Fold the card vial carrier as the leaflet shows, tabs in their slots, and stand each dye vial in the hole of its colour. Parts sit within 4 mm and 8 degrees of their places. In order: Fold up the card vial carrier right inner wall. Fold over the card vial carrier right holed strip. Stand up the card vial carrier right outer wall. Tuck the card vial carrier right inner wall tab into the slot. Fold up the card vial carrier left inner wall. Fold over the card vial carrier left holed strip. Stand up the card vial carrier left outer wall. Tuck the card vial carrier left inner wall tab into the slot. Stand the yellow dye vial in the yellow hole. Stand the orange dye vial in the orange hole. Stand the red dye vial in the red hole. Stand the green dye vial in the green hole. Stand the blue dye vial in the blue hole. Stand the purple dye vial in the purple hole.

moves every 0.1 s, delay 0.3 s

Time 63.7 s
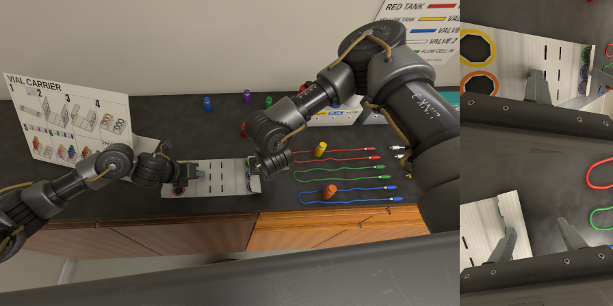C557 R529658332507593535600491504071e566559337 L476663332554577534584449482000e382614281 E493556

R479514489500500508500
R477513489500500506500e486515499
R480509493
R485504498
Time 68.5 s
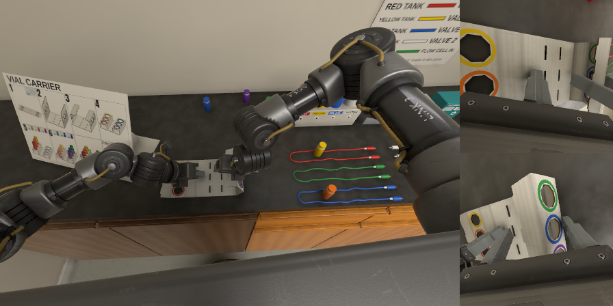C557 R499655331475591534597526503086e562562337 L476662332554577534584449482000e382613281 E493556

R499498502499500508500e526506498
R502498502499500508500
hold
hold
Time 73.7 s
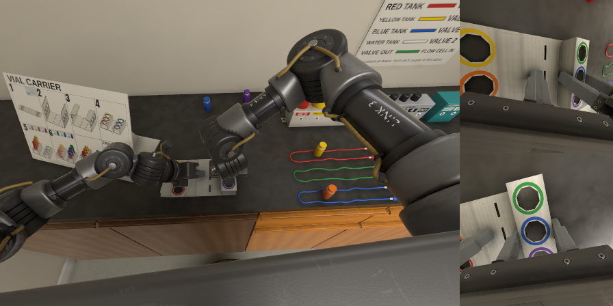C557 R498661331499594534600500503051e541562335 L476662332554577534584449482000e382613281 E493556

R501496499 L499498499
R500480500 L493488500
R500463501e498464501 L485479500500500501540
R500462499500500501500e500460500 L475476496500499503540
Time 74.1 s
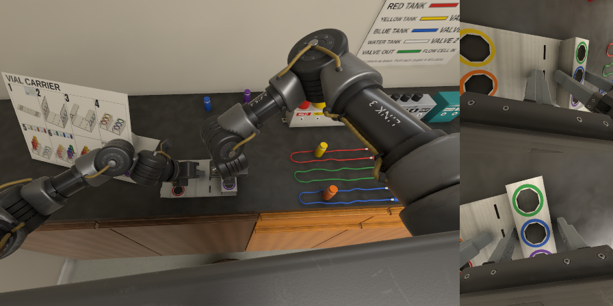C557 R499661331499594534600500503070e542561334 L476661331553578533585450482000e383612282 E493556

R501472497500499503500 L468480492499498507540
R500486496500496509500 L466487489499496512540
R499495496500494515460 L465494489499495516540e492471517
R500501497500494517460 L464497489498494518540e494462524
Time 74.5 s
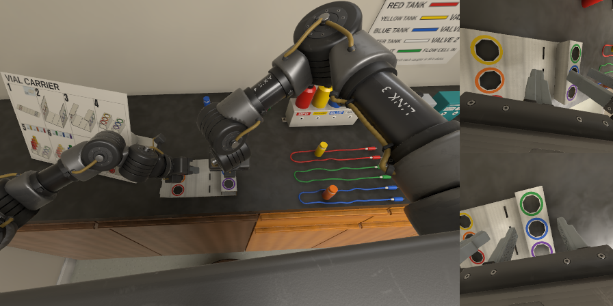C557 R499649331498594534600501503070e542550334 L471654330552579533586451483002e378607283 E493556

R501501497500493518460 L461498489498494518527e496456525
R499501495500493518500 L458498487498494518500e501454525
R498501494501493518460 L458498485498494518500e506454526
R498501494501493518460 L459497485498494519500e512454529
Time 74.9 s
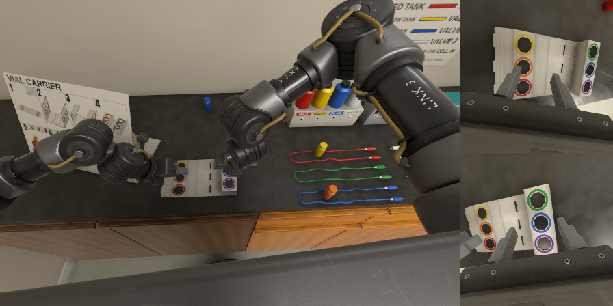C557 R498646329480592534598518510070e556550336 L456651326533588535594468489060e374595288 E493556

R500502496501494517470 L461499487498494518500e518451529
R502506498500496512500 L467505490498495515500e517463522
R503511499500498506500 L475512492499497511500e513483513
R500510499 L484519495499498507500e510497509
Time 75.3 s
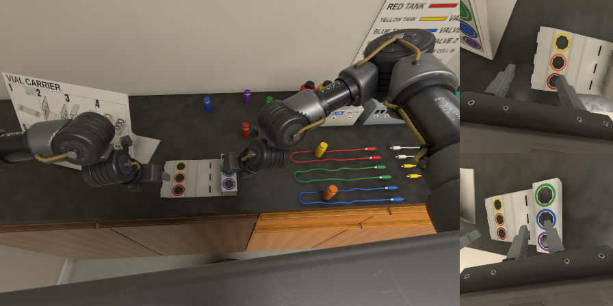C557 R498646327455584531589541519022e582564334 L439650321508593535600492498072e375577298 E493556

L492521498e507503505
L497514500e503503502
L500506499e500500501
hold
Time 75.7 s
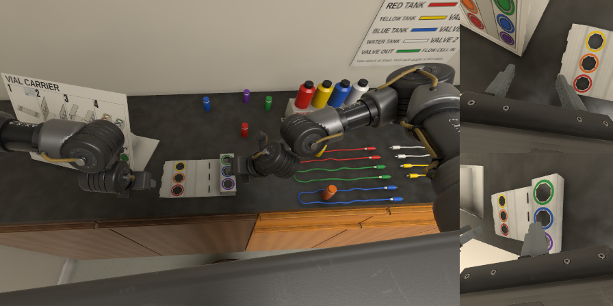C557 R498649326445578530584550522000e594574328 L428653318491594534600509503072e379567304 E493556

hold
hold
hold
R499500499
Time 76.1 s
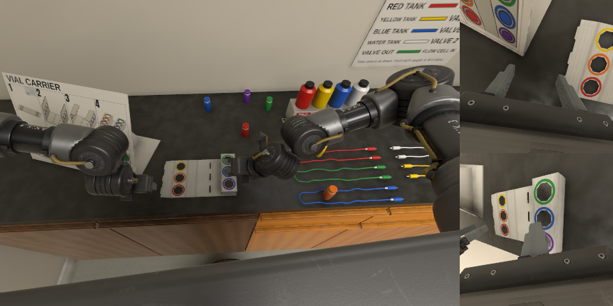C557 R498650326445578530583550522000e594575328 L428657317490594534600509503072e381568305 E493556

R499500499
hold
hold
hold
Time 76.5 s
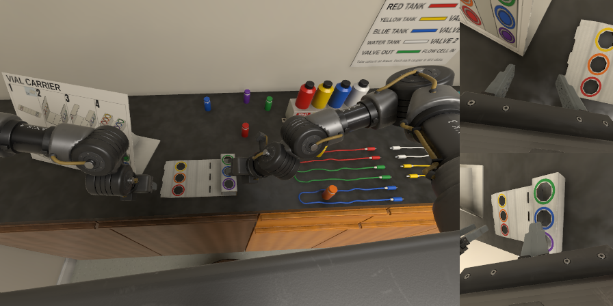C557 R498650326445578530584550522000e595575328 L428657318490594534600509503072e381568305 E493556

L500500500
R499504500 L501503500
R499511501 L502510501e502502502
R500516502 L502514501e502503502
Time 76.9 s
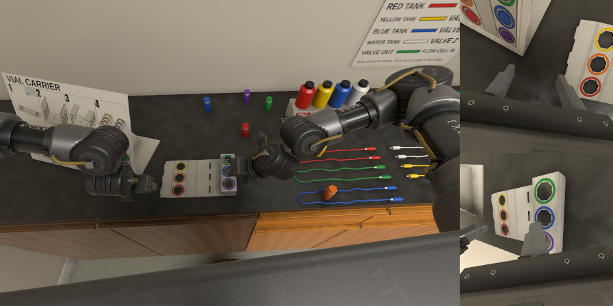C557 R498650326445578530583550522000e594575328 L428657318490594534600509503072e381568305 E493556

R501518501 L502513500e501505501
R501516500 L503509499e501506501
R502513500500500500500 L504505500500500499500e503503501
L505502502e505499504
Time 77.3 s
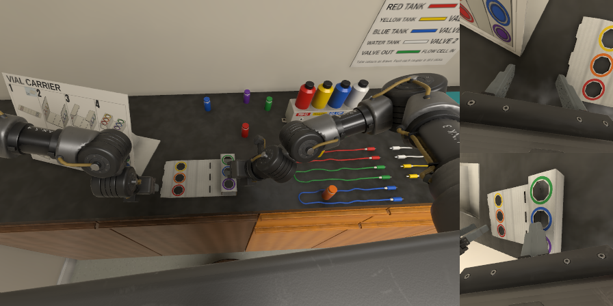C557 R497654327445578530583551522000e594578327 L429662318490594534600509503072e382569305 E493556

R502513500499499498500 L506501503e508496506
L506498503e510491508
L506493503e510487508
L507487503e510483508
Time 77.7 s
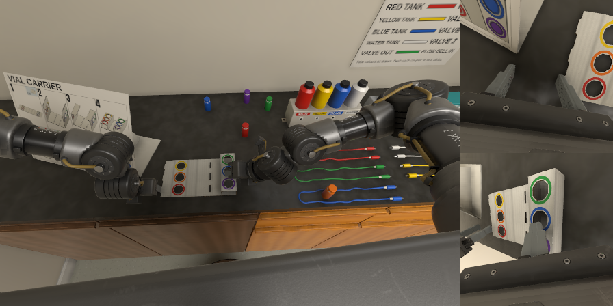C557 R497654328443576531582552523000e597581327 L430663318491594534600509503071e383570307 E493556

L508482503
L511480503
L512481503e516473511
L513483503e519472512
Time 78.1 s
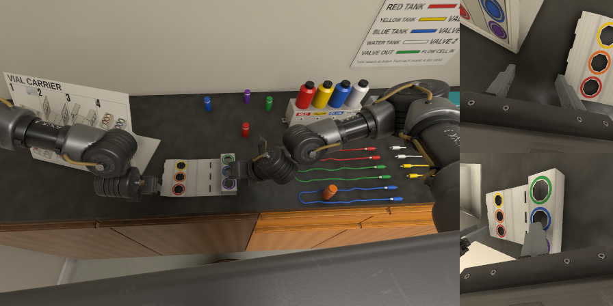C557 R498654328443576531582552523000e597581327 L431659318490594534599510503071e387565310 E493556

L514484503e517478510
L513489503e512489506
hold
hold
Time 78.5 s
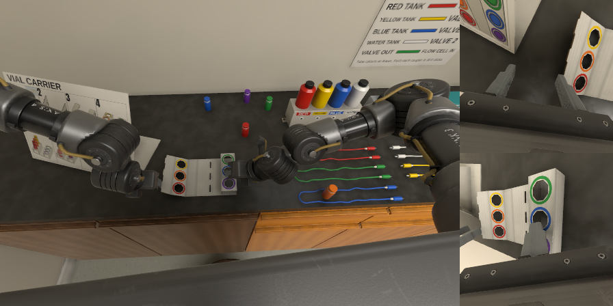C557 R497653328443576531582552523000e597580327 L434651318490594534600509503071e393554314 E493556

hold
L494508502
L486515502
L484522502500500500500
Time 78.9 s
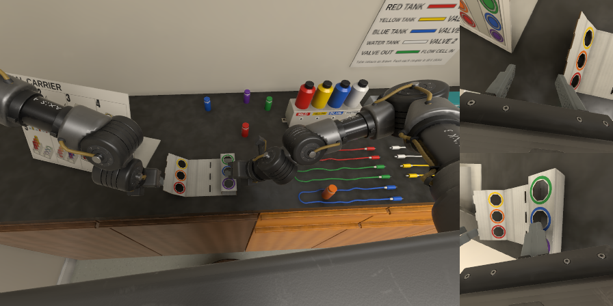C557 R497654328443576531582552524000e597581327 L436649318490594534600509503071e395552315 E493556

L487524502
L494521501
L499517501
L503506502
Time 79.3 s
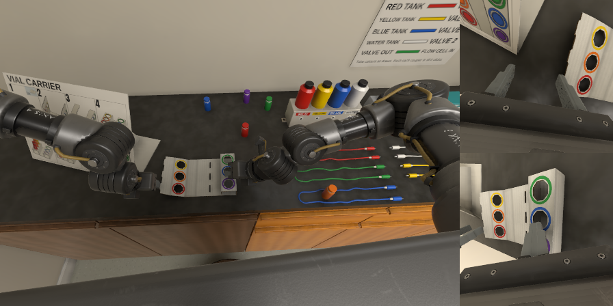C557 R497654327443576531582552524000e597581327 L431656318491594534600509503072e389557312 E493556

L505497502
L507489502
L509487502
L511487502
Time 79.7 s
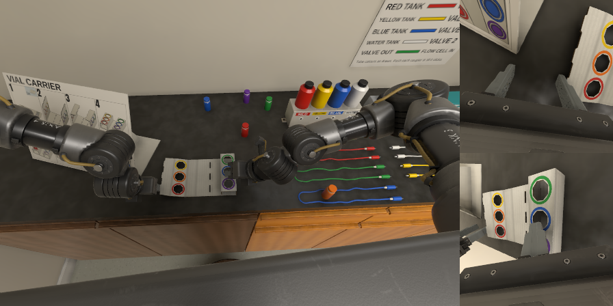C557 R497654327443576531582552523000e597581327 L430661318490594534600509503072e386563310 E493556

L512489502
L512492502
L513496502
L515500502
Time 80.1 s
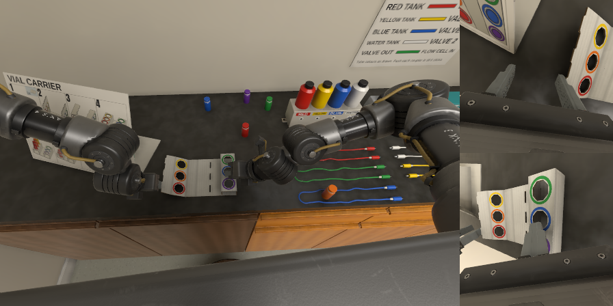C557 R497654327443576531582552524000e597581327 L433655318490594534600509503071e391559313 E493556

L517504502
L520507503
L520509503e523504510
L517507503
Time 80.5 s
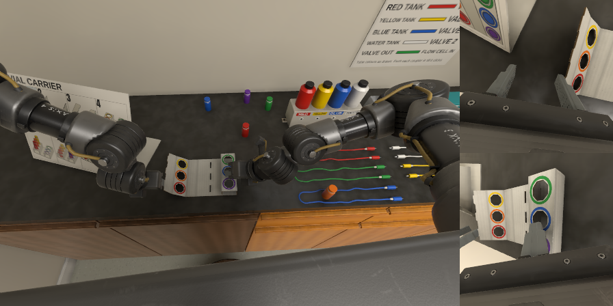C557 R498654328443576531582552524000e597581327 L437653319490593534600509504069e396556315 E493556

L514507502
L511509502
L508510502
L506507502
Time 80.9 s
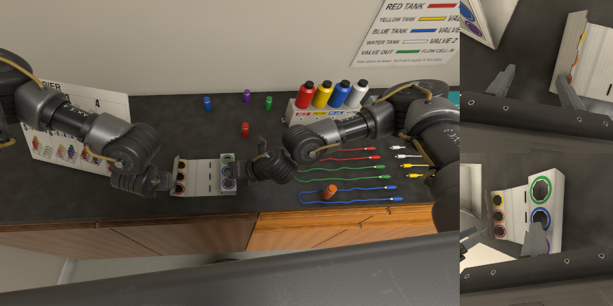C557 R497654328443576531582552524000e597581327 L443655319490594534600509503071e403557318 E493556

hold
hold
hold
hold
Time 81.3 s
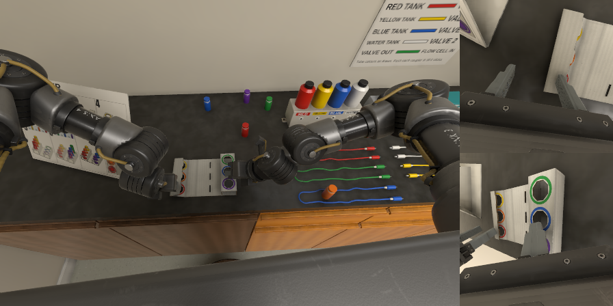C557 R497654327443576531582552524000e597581327 L446658319490593534600509503072e407560319 E493556

L507500502500500496504
L513499503500500492508
L517504505500500490500
L518510509500500490500
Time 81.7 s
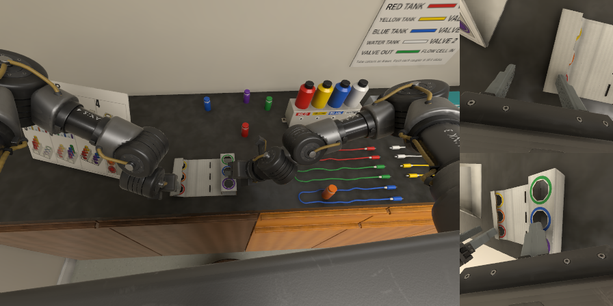C557 R497654327443576531582552524000e597581327 L446658319491594534600509503072e407560319 E493556

L520513516500500492500
L522513521500500494500
L520509516
L514503507
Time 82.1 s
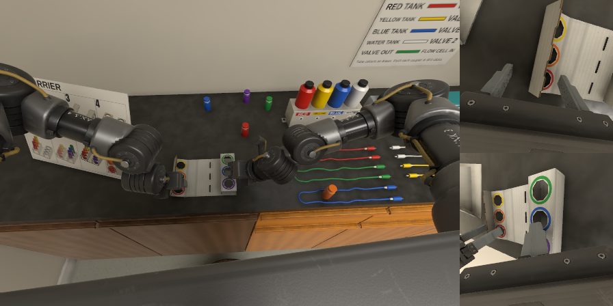C557 R497654327443576531582552524000e597581327 L453660321503594534600496503080e401564317 E493556

L510496502
L507491502500500501500
L508488502500500502500
L509487502500500503497
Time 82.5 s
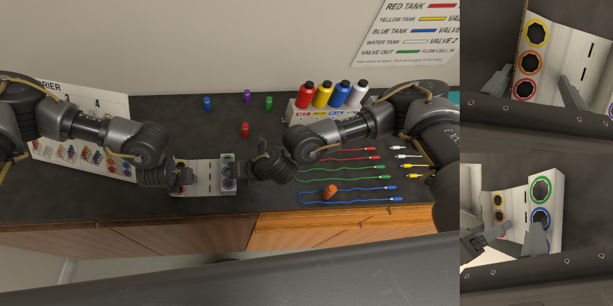C557 R497654327443576530582552523000e597581326 L460662325506594534600492503080e402568316 E493556

L511488502
L513489502500500502500
L516491502500500502500e526488507
L518493502500501502495e530484507
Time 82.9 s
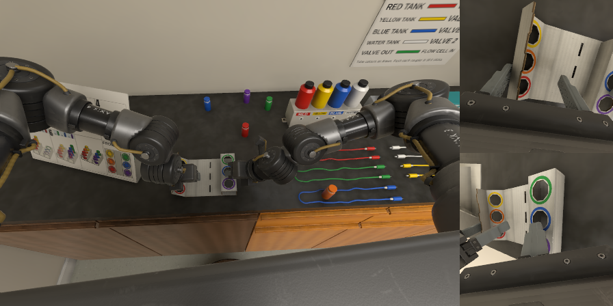C557 R497654327443576531582552523000e597581327 L463657325503594534600495503078e408564319 E493556

L519496503e527487505
L518499503500500500495e520495504
L517502503500500499500
L516505502500500498496
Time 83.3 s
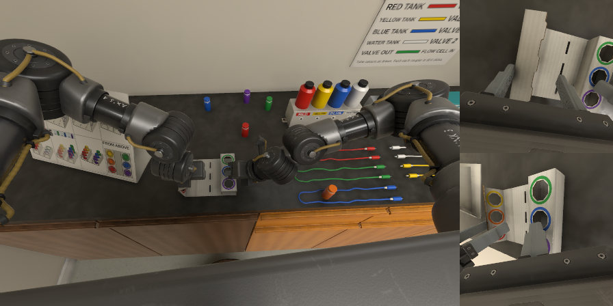C557 R497654327443576531582552523000e597581327 L469653326500594534600499503073e419558322 E493556

L516507502500500496500
L513508502500500495511
L499502502500500493500
L485497502500500490520
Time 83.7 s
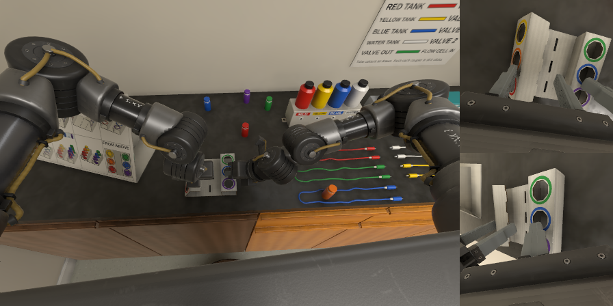C557 R497654327443576531582552523000e597581327 L475654326502594535600497503065e426558323 E493556

L477501508500500487500
L478509514500500486500
L488514515500500490500
L498516512500500495500
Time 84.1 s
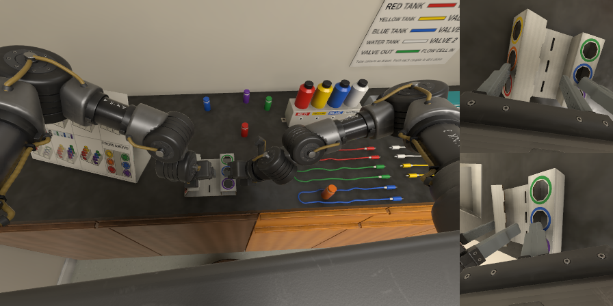C557 R497654327442576530582553524000e596581327 L474654326512593535599486503086e417560321 E493556

L508512507
L511505504500500499500
L509498502
L506494502
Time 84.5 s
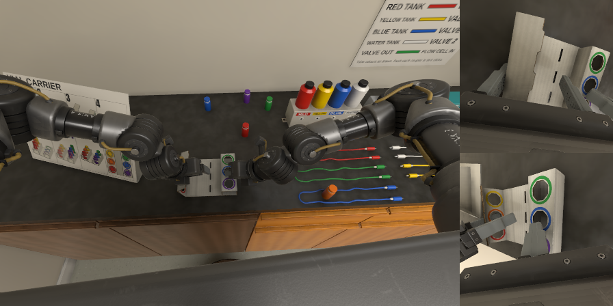C557 R497654327443576531582552523000e597581327 L471660331523591535597475503086e399568315 E493556

L507490502
L509488502
L510488502
L509491501
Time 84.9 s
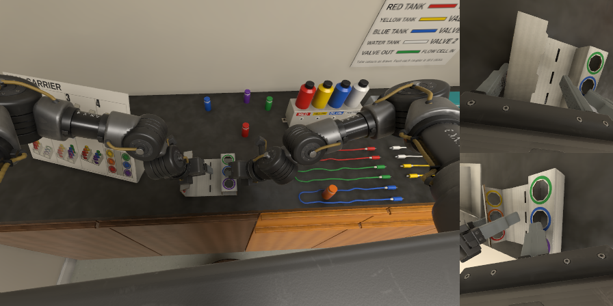C557 R498654327443576531582552523000e597581326 L473659331522591535597475503087e401569316 E493556

L501498501500500501500
L493506501500501503500
L491514501500500505500e506502502
L494518501499500506500
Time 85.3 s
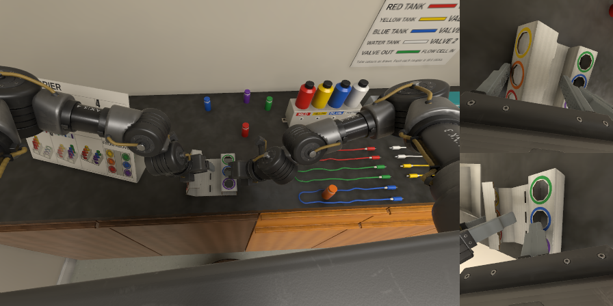C557 R498654327443576531582552523000e597581327 L474655331522591535597475503087e403566317 E493556

L503513502500500505500
L508505502500500503500
L509497502500500500500
L507493502500500497500
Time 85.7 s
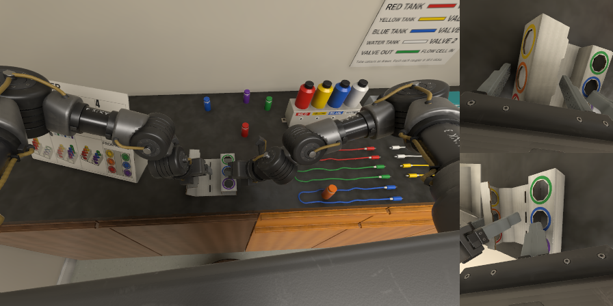C557 R497654327443576531582552524000e597581327 L472660331516593535598482503086e405567318 E493556

L506491502500500495500
L507490502500500494500
L508490502500500494500
L509491502500500493497
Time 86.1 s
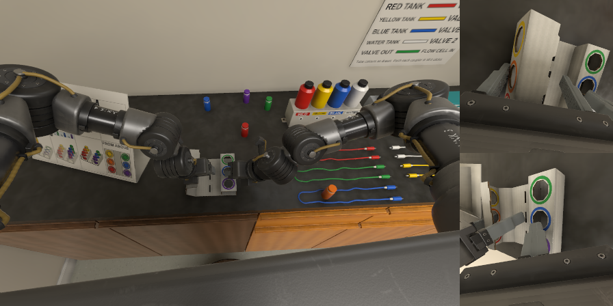C557 R497654327443576531582552523000e597581326 L474659331516592535598481503087e409567319 E493556

L509492501500500492500
L508493501500500492500
L507495501500500492492
L506496501500501492488
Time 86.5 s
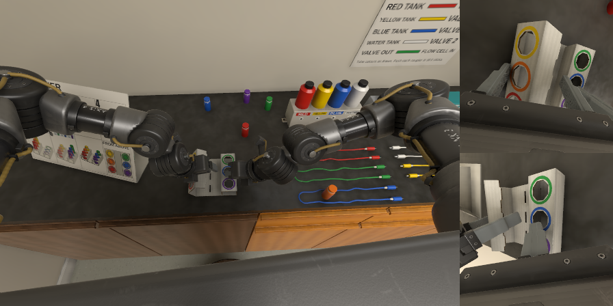C557 R497654327443576531582552523000e597581327 L477656331524590535596473503087e405566317 E493556

L504497501500501491500
L500497501500500492500
L500498501500500494500
hold
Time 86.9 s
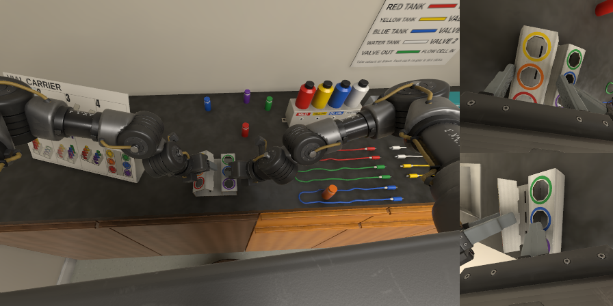C557 R498654327443576531582552523000e597581326 L478654331533588535593464503074e398569315 E493556

hold
L501500501500500499488
hold
hold
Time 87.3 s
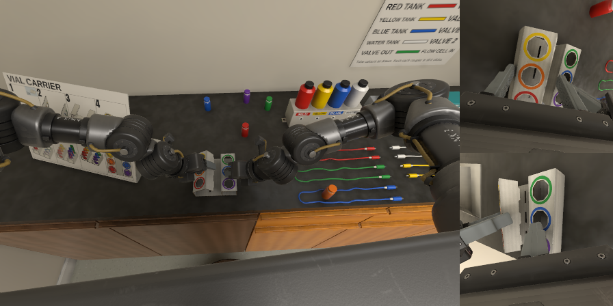C557 R497654327443576531582552524000e597581327 L478653331538585535591458502073e392571311 E493556

hold
hold
hold
L501499502499500503500
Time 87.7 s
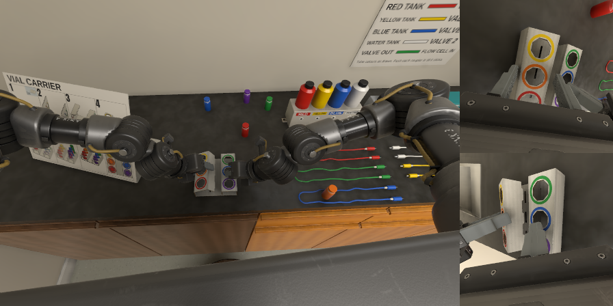C557 R498654327443576531582552523000e597581326 L477654331538585536591458502062e391571311 E493556

L500500502499500507496
L500502502499501511500
L501503502499500512495
L501504502499500513500
L503504502500500512497
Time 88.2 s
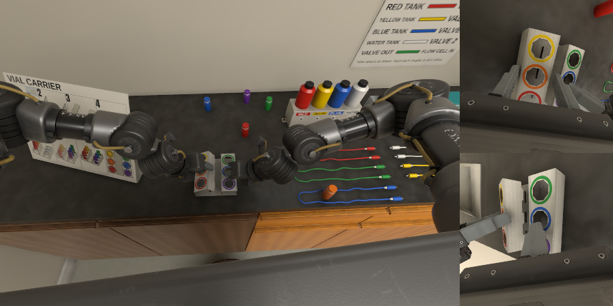C557 R497654327443576531582552523000e597581327 L477654331533588535593464503059e395569313 E493556

L502505502500500513500e542488513
L502505502500500512497e541489510
L502505502499500513500
L502505502499500511500
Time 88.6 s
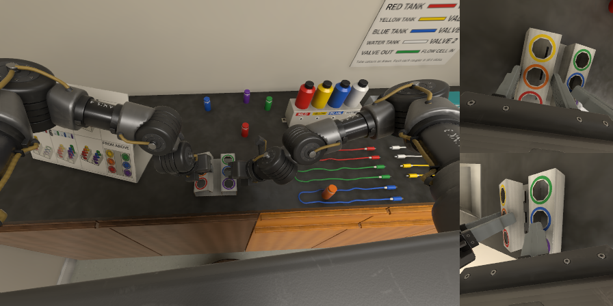C557 R497654327443576531582552523000e597581327 L477655331516592535598482503053e409564319 E493556

L502504502500500507500
hold
hold
hold
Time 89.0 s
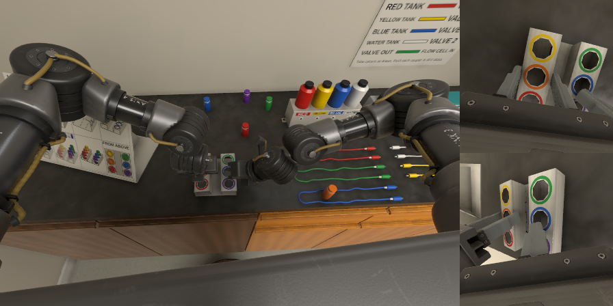C557 R497654327443576531582552523000e597581327 L477656331500594534600499503051e425560322 E493556

R500501502500500500500 L500501502500500500500
hold
hold
hold
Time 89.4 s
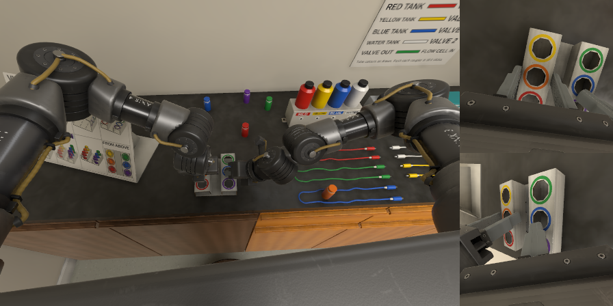C557 R497654327443576531582552524000e597581327 L477656331499594535600500503051e428560323 E493556

hold
R500510500499500498500
R501516500498500496500 L501502501499500499500
R501516500
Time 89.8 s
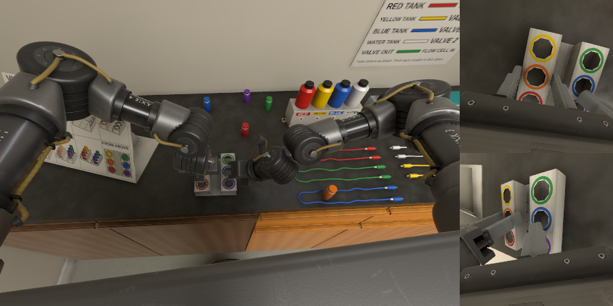C557 R497653327442576531582553524000e597581326 L477656331498594535600501503051e428560322 E493556

hold
R501516500499500498500
L501502501
hold
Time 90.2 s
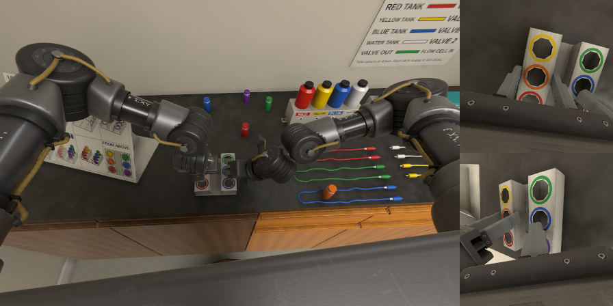C557 R497654328444577531583551523000e596580327 L477656332499594534600500503051e427560323 E493556

hold
L500501501
L499500501
L498499501
L497500501
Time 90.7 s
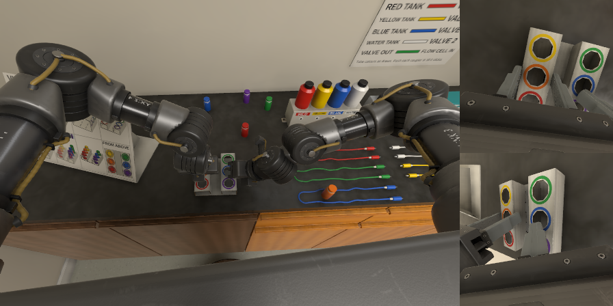C557 R497654328443576531582552523000e596581327 L477656332499594534600500503051e427560323 E493556

L497500501
hold
hold
hold
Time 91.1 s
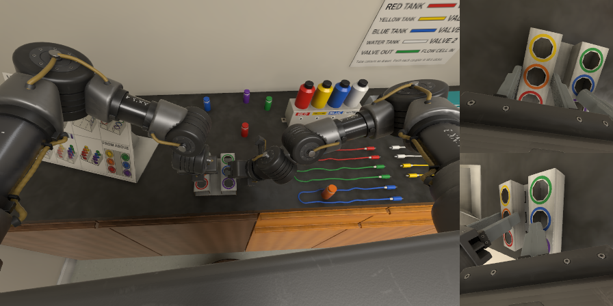C557 R497654328443576531582552523000e596581327 L476656331499594534600500503051e426560323 E493556

L499504501500500499497
L499507502500500498496
L500510502
L500513501499500499509
L500514501
